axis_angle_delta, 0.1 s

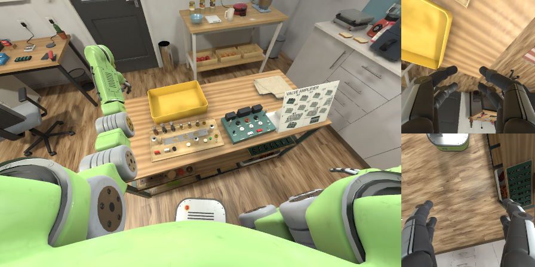R 217 -594 1044, 0 0 -100, 100 3 0, 126, tips 18 -74 147, 18 74 147, -18 74 147, -18 -74 147. L 684 484 1096, 25 23 -94, -68 73 0, 40, tips 18 28 147, 18 -28 146, -18 -28 146, -18 28 146. Base. Camera 101 3 1632, 52 2 -86, 4 -100 0

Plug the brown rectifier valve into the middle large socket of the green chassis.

right position: 0.0 0.3 0.1; index: 0.0 0.0 0.0; middle: 0.0 0.0 0.0; ring: 0.0 0.0 0.0
left position: 0.0 0.2 -0.1; rotation: -0.99 0.13 0.02 0.1; thumb: 0.0 0.0 0.0; index: 0.0 0.0 0.0; middle: 0.0 0.0 0.0; ring: 0.0 0.0 0.0
base: 0.2 -1.0 0.6
